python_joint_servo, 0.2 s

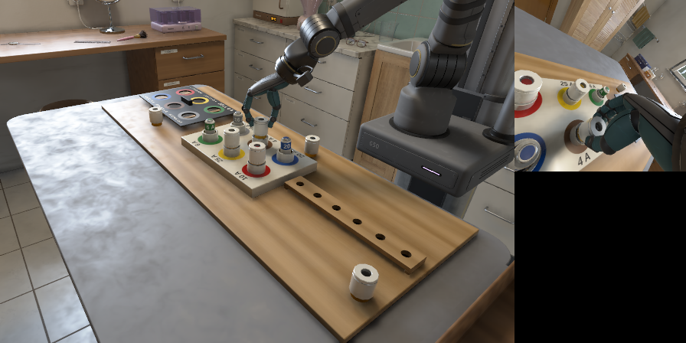R joints -47 25 -69 120 3 22 38, 460 -161 89, 0 2 -100, 59 -81 -2, 26, tips 12 20 104, 20 59 105, 5 58 105. Torso joints 499. Base. Camera 938 408 408, -55 -66 -52, -78 62 4
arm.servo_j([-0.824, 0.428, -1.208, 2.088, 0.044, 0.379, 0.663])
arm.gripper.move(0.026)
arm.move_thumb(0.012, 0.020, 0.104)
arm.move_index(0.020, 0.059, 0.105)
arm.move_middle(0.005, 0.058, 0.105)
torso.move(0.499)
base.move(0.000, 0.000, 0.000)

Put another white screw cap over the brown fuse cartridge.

arm.servo_j([-0.848, 0.806, -1.288, 1.843, 0.186, 0.839, 1.224])
arm.gripper.move(0.011)
arm.move_thumb(0.014, 0.038, 0.099)
arm.move_index(0.019, 0.049, 0.103)
arm.move_middle(0.005, 0.048, 0.102)
torso.move(0.498)
